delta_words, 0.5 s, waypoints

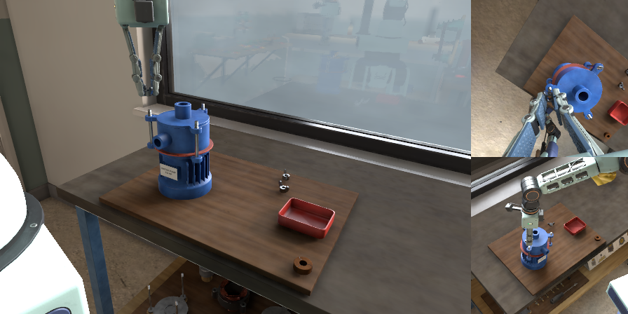R -182 167 702, 0 100 1, 94 0 35, 16. Base. Camera 423, 2 42 91, 100 -4 0

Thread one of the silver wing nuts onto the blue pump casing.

R right 1 down 19 close 8 B500500500
